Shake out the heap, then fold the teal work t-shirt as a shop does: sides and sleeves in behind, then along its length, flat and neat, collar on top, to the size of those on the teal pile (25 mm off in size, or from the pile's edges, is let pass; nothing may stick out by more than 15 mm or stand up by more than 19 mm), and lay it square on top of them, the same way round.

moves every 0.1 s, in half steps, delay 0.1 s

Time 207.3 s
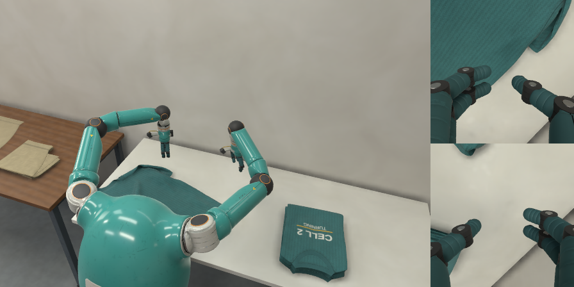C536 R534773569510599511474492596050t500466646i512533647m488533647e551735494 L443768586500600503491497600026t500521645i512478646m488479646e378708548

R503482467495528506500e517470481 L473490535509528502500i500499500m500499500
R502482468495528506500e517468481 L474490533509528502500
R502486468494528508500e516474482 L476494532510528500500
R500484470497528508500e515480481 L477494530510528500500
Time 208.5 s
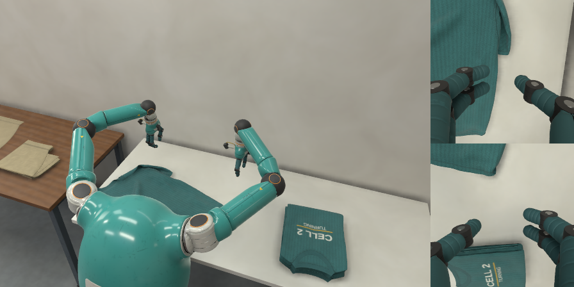C536 R534765552501600500532500595050t500466646i512533647m488533647e560724483 L430765602507598520547480586029t500524645i512477647m488477647e366710547

hold
R500500500
R500502500 L501504498
R500520503497500500500e503528510 L502522501497500500500e501520511
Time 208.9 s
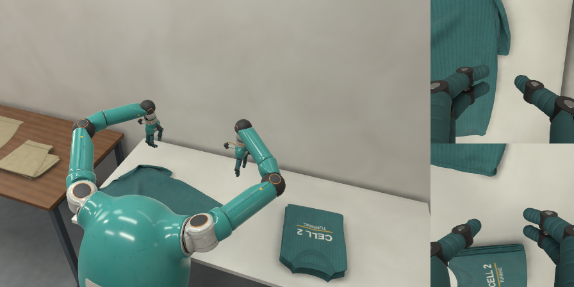C536 R534765552500600500532500595050t500466646i512533647m488533647e560724483 L430765603507598520547479586029t500524645i512477647m488477647e366710547

R502542504e511564521 L500544503496500502500e495550526
R502560504496500502500e520588526 L500562503496500502500e487576536
R502556501e521590522 L500556503e481582534
R501544498501500498500e517578518 L500540500e483574525
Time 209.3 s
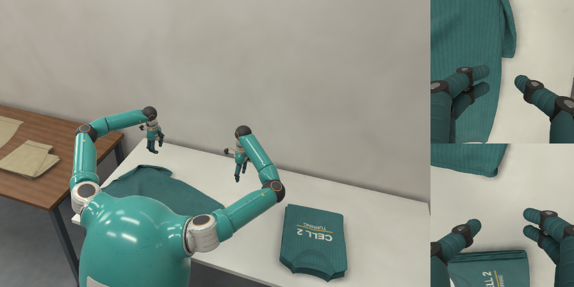C536 R535776552498600497532504595050t500466646i512533647m488533647e562736486 L430777603506598517547483586029t500524645i512477647m488477647e365720551

R500534497e513564515 L498532499e488562521
R498532499501500498500e511562516 L498532499e491564518
R500532500e510558513 L500532500e492566517
R500528500503500500500e511546509 L500528500503500500500e493566515
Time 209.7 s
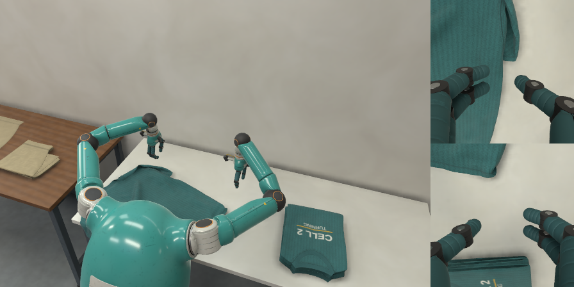C536 R534784552499600498532502595050t500466646i512533647m488533647e565752490 L430785603506598518547482586030t500524645i512477647m488477647e362735556

R500522497503500500500e509536507 L498520499e496562515
R500508497501500498500e505522506 L500506497503500500500e501550511
R498496499501500498500 L501494498e499526504
hold
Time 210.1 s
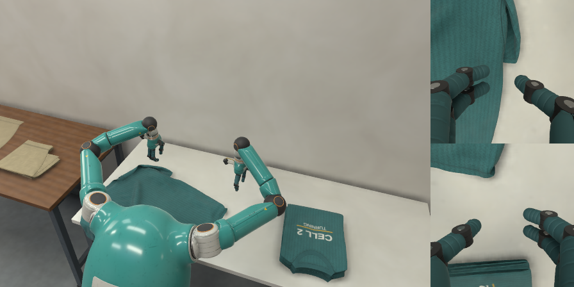C536 R534788552500600500532500595050t500466646i512533647m488533647e567760492 L430787603507598520547479586030t500524645i512477647m488477647e361748559

hold
hold
hold
R492512501500504500500e502494497 L502512507
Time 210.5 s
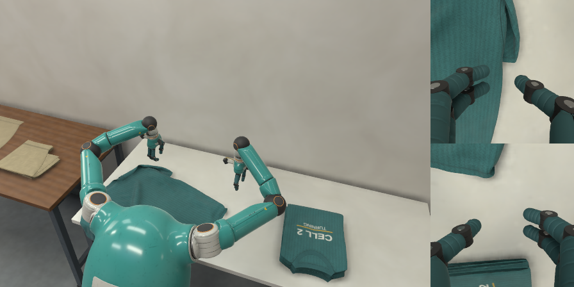C536 R534787552500600500532500595050t500466646i512533647m488533647e567760492 L430787603507598520547479586030t500524645i512477647m488477647e361749559

R482522501500508500500e502490497 L505522514496502502500
R472532501499510502500e501486498 L507534521493504502500
R464538500499514502500e501480496 L510540526493504502500
R460542499500516500500e498480499 L512544527492502504500
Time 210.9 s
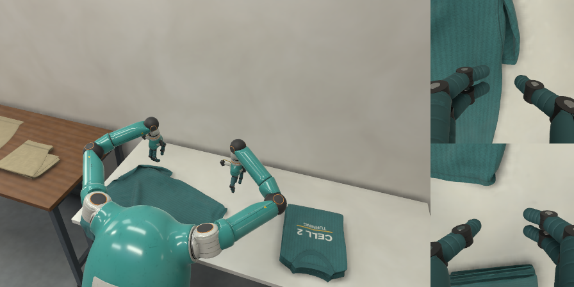C536 R530792552500600500538500593050t500466646i512533647m488533647e568758492 L431792606506599516549483586030t500524645i512477647m488477647e364751561

R457542500502516501500e495486506 L514542528492502504500
R459546501500518503500e494504511 L512546530492504504500
R460544502500518503500e491514515 L512542530493504502500
R459542501500516500500 L514538528493504502500
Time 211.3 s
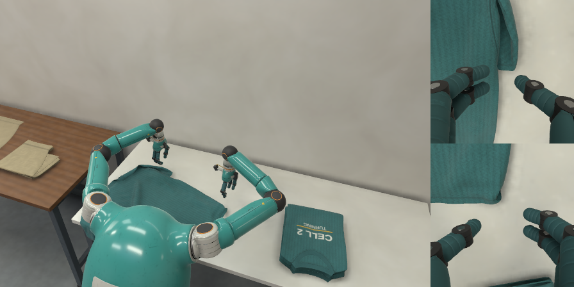C536 R521801552500600500550500587050t500466646i512533647m488533647e567756493 L434802612503599510551490585030t500524645i512477647m488477647e371755563

R461542498500516500500 L510542526493504502500
R467532500502512501500 L508536522496502502500
R479524501500508500500 L506524515496502502500
R487514500500504500500 L504512508
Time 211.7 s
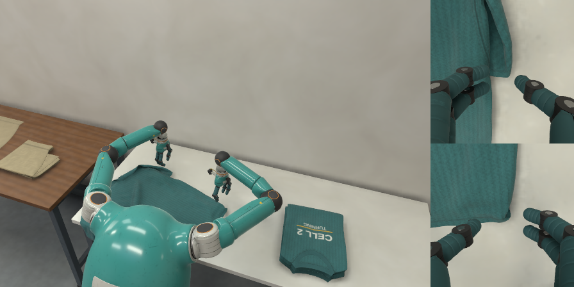C536 R513809552500600500558500581050t500466646i512533647m488533647e564760496 L436809617502600505553495584030t500524645i512477647m488477647e379758564

hold
hold
hold
R495502509 L502504501t500498500i500502500m500502500
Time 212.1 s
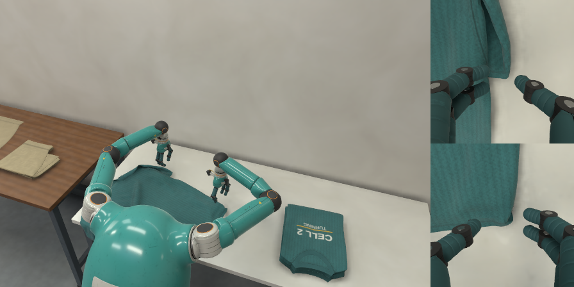C536 R512810552500600500559500581050t500466646i512533647m488533647e563761497 L436810618501600504554495584030t500524645i512477647m488477647e381759565

R488506519499502502500 L505506504500498500500t500494498i500505499m500505499
R482512529 L508512503t500498499i500502499m500502499
R477516536500502500500 L508516503500498500500t500501500i500501500m500500501
R476518534 L508520503498498499500t500502501i500499501m500499501
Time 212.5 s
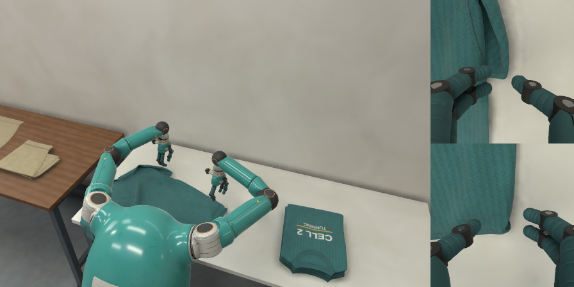C536 R509812557499600499560501580050t500466646i512533647m488533647e561762500 L438812618501600504553495585023t500520644i512480646m488480646e382760565

R478520531500502500500 L508522503498498499500
R482524524500504500500 L508524503497498500500
R484526518 L506526502
R486530512 L503528500500498500500
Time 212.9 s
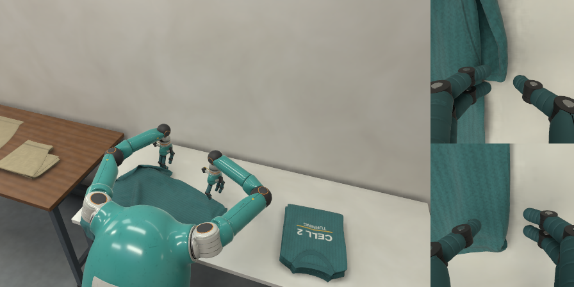C536 R505817563500600499562501579050t500466646i512533647m488533647e555765506 L439817619501600503552497586026t500522645i512479647m488479647e385762565

R485532509 L500530500
R488534506 L499534502
R492536504 L502538501
R496532502502502501500 L500534500
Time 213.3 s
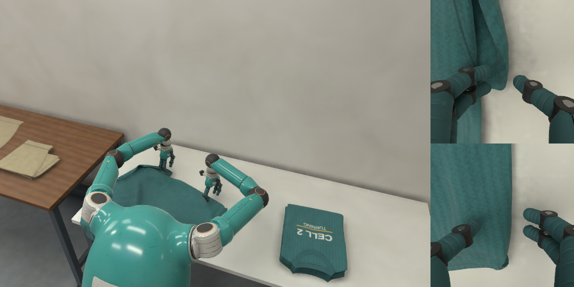C536 R502824564500600499562501579050t500466646i512533647m488533647e553768508 L439824619501600503551497586026t500522645i512479647m488479647e385765565

R497526500 L500526500
L500512500
hold
R500500500
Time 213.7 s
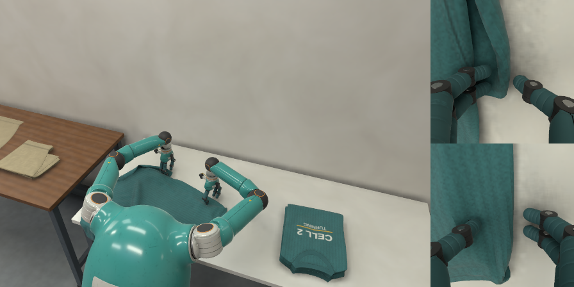C536 R501828565499600500562501578050t500466646i512533647m488533647e552771508 L439828619501600503551497586026t500522645i512479647m488479647e385768564

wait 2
R500502500 L500502500
R500504500 L500504500
R500506500 L500506500
R500506500 L500506500
hold
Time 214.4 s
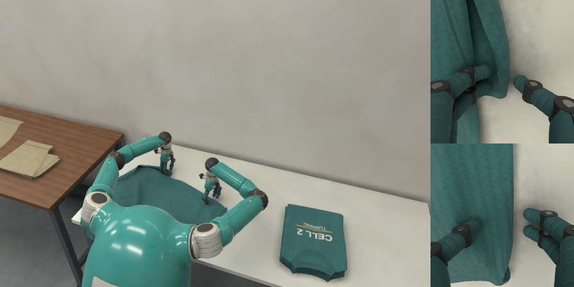C536 R501829565499600500562500578050t500466646i512533647m488533647e552772508 L439829619502600503551497586026t500522645i512479647m488479647e385768564

hold
hold
Lm500499500
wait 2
R499502502t500501500
hold
R500502500
hold
Li500499499
hold
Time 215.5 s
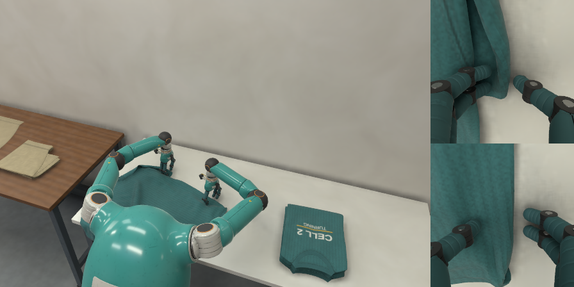C536 R501830565499600500562501578050t500466646i512533647m488533647e552772508 L439829619501600503551497586026t500522645i512479646m488479646e386768564

Rt500505500i500495500m500495500 Lt500496500i500504500m500504500
Li500503500
Rt500505500i500495500m500495500 Lt500495500i500504500m500504500
Rt500505500i500495500m500495500 Lt500496500i500504500m500504500
Rt500505500i500495500m500495500 Lt500496500m500504500
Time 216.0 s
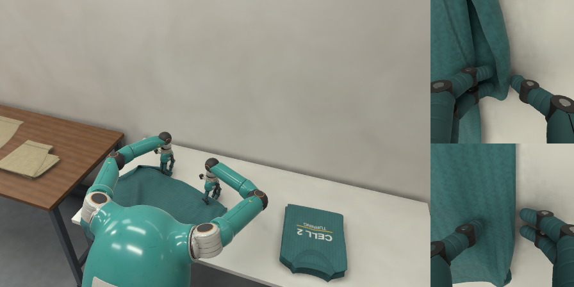C536 R501830565499600500562501578041t500470646i512528647m488529647e552772508 L439829619501600503551497586017t500517645i512482646m488483646e386768564

Rt500506500i500495500m500495500 Lt500496500i500504500m500504500
Rt500506500i500495500m500495500 Lt500496500i500504500m500504500
Rt500506500i500495500m500495500 Lt500496500
Rt500506500i500495500m500495500 Lt500496500i500503501m500503501
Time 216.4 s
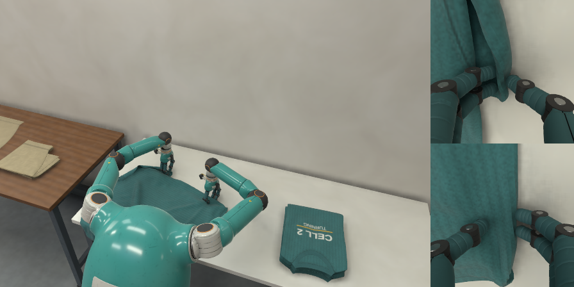C536 R501830565499600500562501578029t500476646i512522647m488523647e552772508 L439829619501600503551497586008t500513645i512487646m488488646e385768564

Rt500506500i500495500m500495500 Lt500496500i500503501m500503501
Rt500506500i500495500m500495500 Lt500496500i500504500m500504500
Rt500506500i500495500m500495500 Lt500496500i500505500m500505500
Rt500506500i500495500m500495500 Lt500495500i500505500m500505500
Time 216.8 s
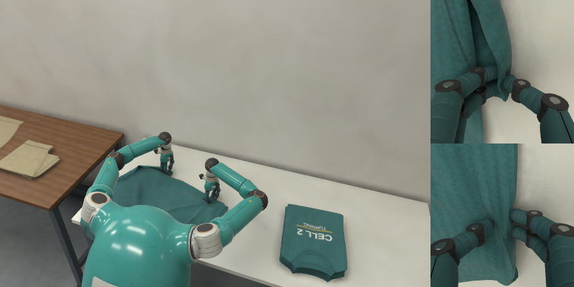C536 R501829565499600500562501578017t500483646i512516647m488517647e552772508 L439829619501600503551497586000t500508645i512491646m488492646e385768564

Rt500506500i500494500m500495500 Lt500495500i500505500
Rt500506500i500494500m500495500 Lt500499500i500506500m500506500
Rt500506500i500494500m500494500 Li500507499m500507499
Rt500506500i500494500m500494500 Lt500498498i500507499m500502499
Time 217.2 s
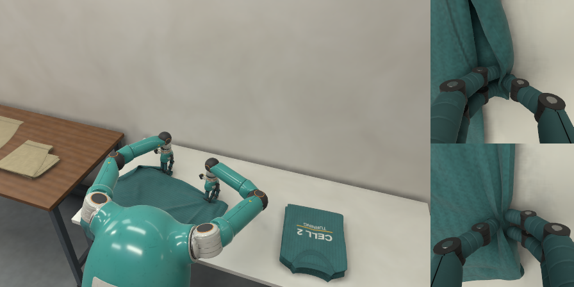C536 R501829565499600500562501578005t500489646i512510647m488512647e552772508 L439829619502600503551497586000t500509647i512493648m488494648e385768564

Rt500502499i500494499m500494499 Lt500489496i500505497m500505497
Ri500493499m500493499 Lt500483493i500509495m500509495
Ri500492499m500493499 Lt500479490i500512493m500513494
hold
Rm500493499
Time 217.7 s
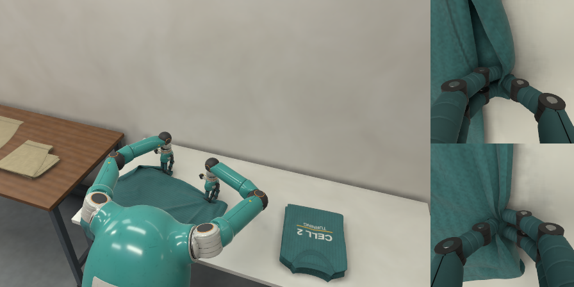C536 R501829565499600500562501578001t500488646i512506648m488507647e552772508 L439829619502600503551497586000t500508647i512495647m488495647e385768564

Rt500508497i500493497m500494498
Rt500514494i500489494m500490495
Rt500519491i500485492m500487493
Rt500519491
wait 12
E505499
E526495
E557488
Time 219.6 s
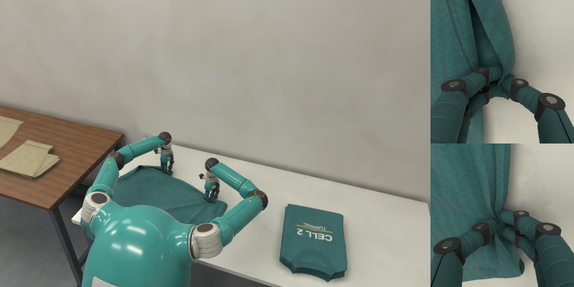C536 R501829565499600500562500578000t500488646i512504647m488506647e552772508 L439829619502600503551496586000t500507647i512495647m488495647e385768564

E590481
E612476
E616475
E601478
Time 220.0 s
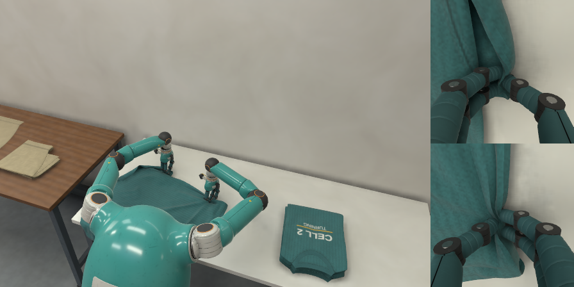C536 R501829565499600500562500578000t500488646i512504647m488506647e552772508 L439829619502600503551496586000t500507647i512495647m488495647e385768564

E571485
hold
hold
hold
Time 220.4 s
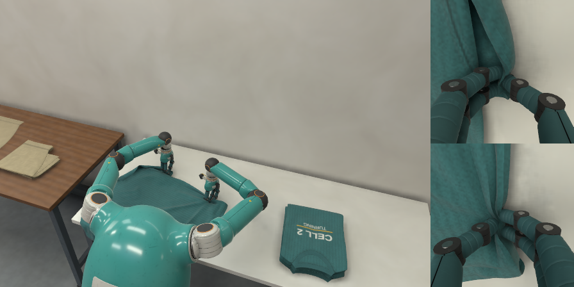C536 R501829565499600500562500578000t500488646i512504647m488506647e552772508 L439829619502600503551496586000t500507647i512495647m488495647e385768564

hold
hold
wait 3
R500500502500498498500 L501498504502498498500
R502494502502498498500 L502492508505496497500
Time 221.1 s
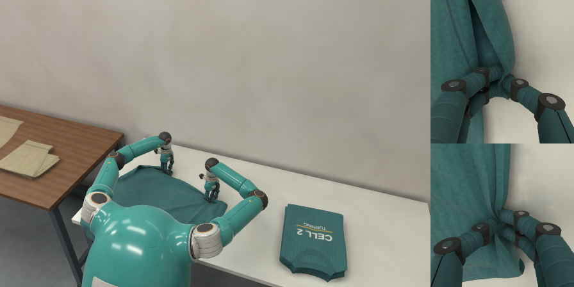C536 R501829565499600500562500578000t500488646i512504647m488506647e552772508 L439829619502600503551496586000t500507647i512495647m488495647e385768564

R503488503503498497500e504484499 L501484514509494496500
R505484505505496497500 L501476516511494494500
R506484507505496497500 L500476518513494493500
R508488507503496497500 L500482520513492493500
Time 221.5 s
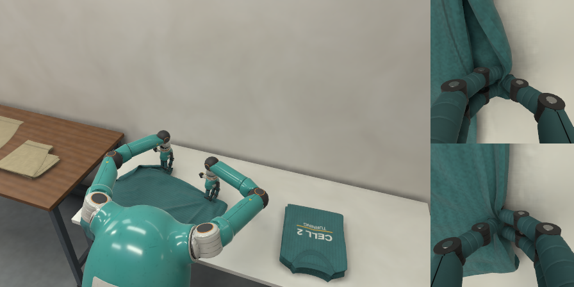C536 R502827566502600503560497580000t500488646i512504647m488506647e552769508 L440825622505599510547488588000t500507647i512495647m488495647e383767564

R510492508505496497500 L499486523513490493500
R513496512507494496500 L497490523513488493500
R513496512507492494500 L495492526511488494500
R515496513507492494500 L495494526511490494500
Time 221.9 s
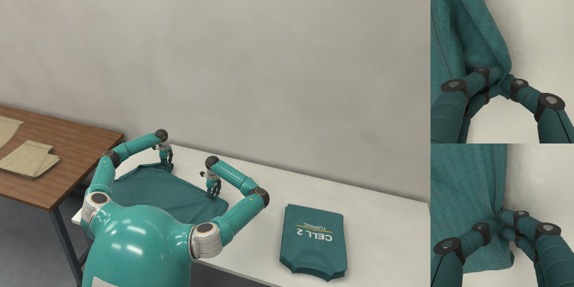C536 R505825568504600507557492582000t500488646i512504647m488506647e553768508 L439822627509598520539478589000t500507647i512495647m488495647e380766564

R517498515507492494500 L494494528511490494500
R518500517507494496500 L494496528511488494500
R518500517507494496500 L492496528511488494500
R520500516507492494500 L492498528513488493500
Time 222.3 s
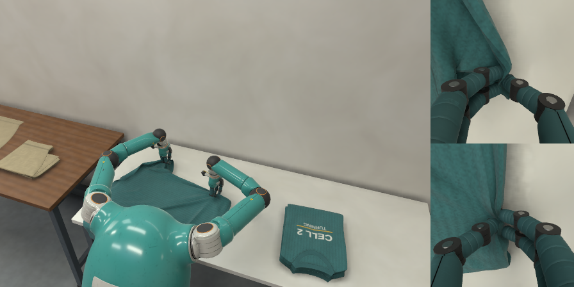C536 R508825571507599513552486584000t500488646i512504647m488506647e554767507 L438821634512595529530469590000t500507647i512495647m488495647e378766564

R520500516507492494500 L492498528513488493500
R520498518507494496500 L492498528511488496500
R520500516507492496500 L491500526511488496500
R520502516507492496500 L491502526511490494500
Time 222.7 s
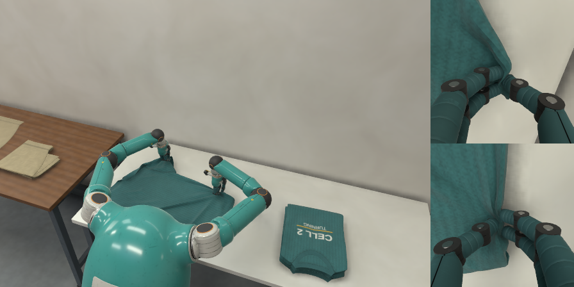C536 R513824575509598518547480586000t500488646i512504647m488506647e555767506 L436820640512592538521460589000t500507647i512495647m488495647e377767564

R520502516507492496500 L489502527511490494500
R520502516507492496500 L490502529511490494500
R520502516507492496500 L491502526511490494500
R520502516507492496500 L491504526511490496500
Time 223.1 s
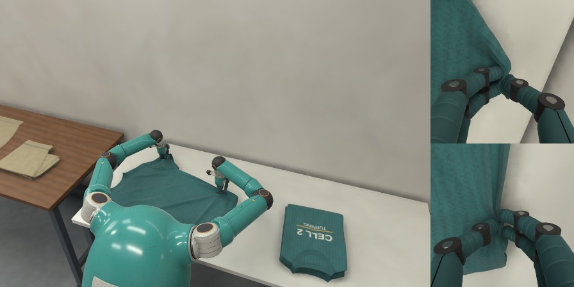C536 R517825579511596524541474587000t500488646i512504647m488506647e557767505 L434821646514588546512452587000t500507647i512495647m488495647e376768564

R522504516507492496500 L490504529511490496500
R522504516507492496500 L489504527511492494500
R519504514507494496500 L489504523509492496500
R514502509505494497500 L491504516505494497500
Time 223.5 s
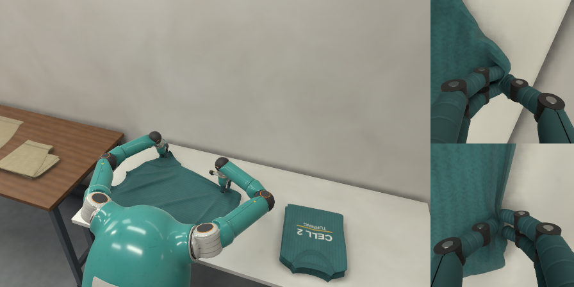C536 R521825583511595530535468588000t500489646i512504648m488506647e558768503 L432821652514583554504445584000t500507647i512495647m488495647e376769564

R509502504
L497502503
hold
hold
hold
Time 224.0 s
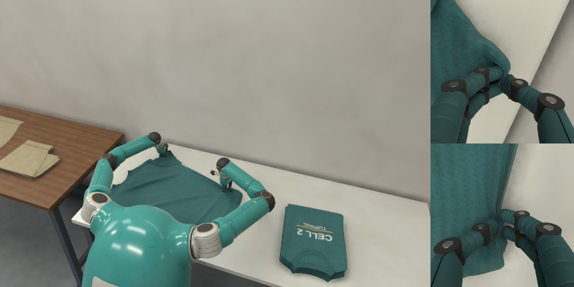C536 R523826584512594532533466588000t500489646i512505648m488506647e559768503 L432822653514582555502444583000t500507646i512495647m488495647e376770563

R502500498 L496500501
hold
Ri500486493
Rt500508495i500496496m500496496
Rt500491499i500514499m500514499
Rt500478500i500523499m500521500
Rt500476501i500524500m500525501
Rt500485500i500518500m500518500
